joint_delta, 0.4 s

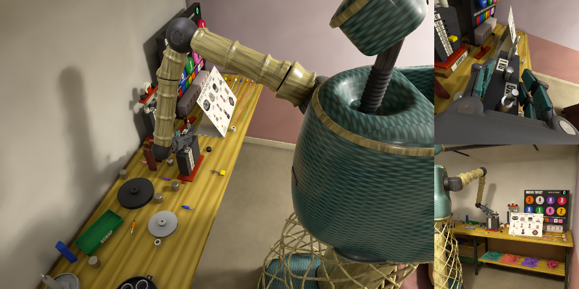R joints 115 23 9 104 -87 -81 -9, 608 -518 252, -29 -85 -44, -94 33 0, 56. Torso joints 834. Base. Camera 407 550 1194, 3 -72 -69, -100 3 -7

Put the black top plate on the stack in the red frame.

R456497509475491503516490 B500500500
